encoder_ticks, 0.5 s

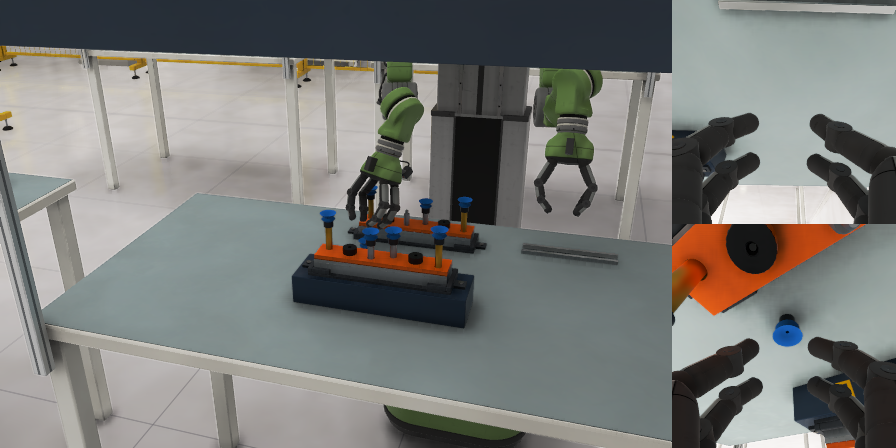R joints -15 -1 21 89 127 110 97, 549 -149 78, 37 -22 -90, 50 87 0, 38, tips 18 -27 147, 18 27 146, -18 27 147, -18 -27 147. L joints 10 -6 29 99 143 119 41, 542 260 148, 42 0 -91, 0 100 0, 40, tips 19 28 147, 18 -28 146, -18 -28 146, -18 28 146. Torso joints 820. Base. Camera 1905 266 726, -85 -31 -42, -33 94 -3
1874,2033,2289,3058,3491,3297,3147,38,18,-27,147,18,27,146,-18,27,147,-18,-27,147,2160,1980,2374,3173,3680,3406,2516,40,19,28,147,18,-28,146,-18,-28,146,-18,28,146,820,0,0,2048

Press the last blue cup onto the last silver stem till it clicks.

1895,2087,2225,2981,3556,3176,3218,38,18,-28,147,18,27,146,-18,28,147,-18,-27,147,2160,1979,2374,3174,3680,3407,2515,40,19,28,147,18,-29,147,-18,-28,146,-18,28,146,820,0,0,2048
